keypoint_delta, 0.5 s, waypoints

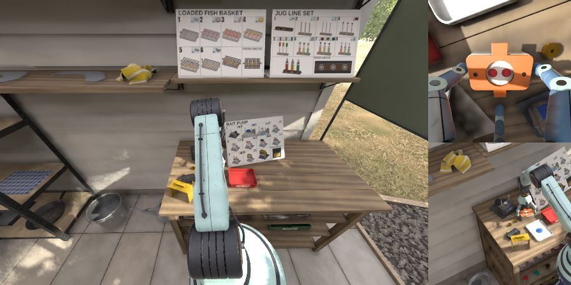R 11 697 689, -2 100 -3, -69 1 73, 113, tips 0 -66 146, 57 33 147, -54 31 147. Base. Head -90 38. Camera 718, 0 61 79, 100 0 0

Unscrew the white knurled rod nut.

R500479500495501505505501495t500508500i495497500m503498499 B500500500
